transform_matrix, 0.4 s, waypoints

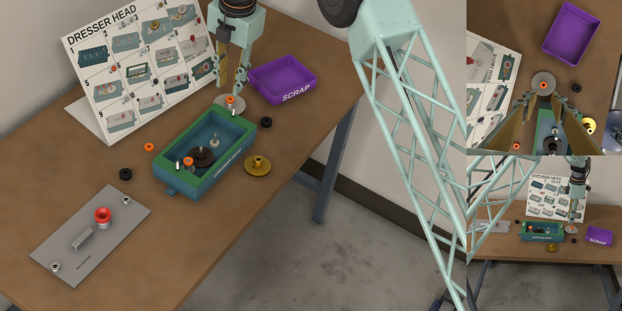R 895 -486 108, 1 0 -100, -100 -1 -1, 39. Camera 202 599 1249, 35 -57 -74, -81 -58 7
matrix: 0.013 -1.000 0.010 0.895 -1.000 -0.013 -0.003 -0.486 0.004 -0.010 -1.000 0.108; gripper: 0.039

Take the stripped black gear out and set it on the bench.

matrix: 0.014 -1.000 0.000 0.868 -1.000 -0.014 -0.002 -0.401 0.002 0.000 -1.000 0.142
